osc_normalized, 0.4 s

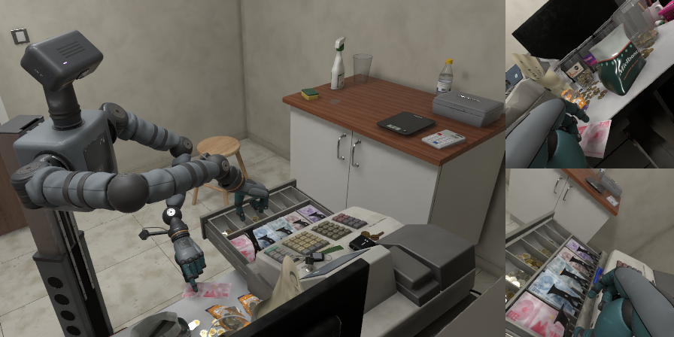R 519 43 229, 0 0 -100, 74 67 0, 30, tips 15 16 124, 15 78 126, 6 43 74, -10 40 66, -21 39 60. L 335 -34 10, 25 -34 -91, -52 74 -42, 55, tips 15 2 124, 15 -93 125, 6 -43 75, -10 -40 66, -21 -39 59. Camera 696 -899 922, -15 85 -50, 99 15 -4

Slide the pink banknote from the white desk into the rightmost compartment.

[0.000, 0.000, 0.000, 0.000, 0.000, 0.000, 0.37, 0.000, 0.000, 0.000, 0.000, 0.000, 0.000, 0.000, 0.000, 0.000, 0.000, 0.000, 0.000, 0.000, 0.000, 0.000, -0.013, -0.018, -0.013, -0.119, -0.155, 0.183, 0.43, 0.001, -0.097, 0.000, 0.000, 0.103, 0.000, 0.000, 0.000, 0.000, 0.000, 0.000, 0.000, 0.000, 0.000, 0.000]
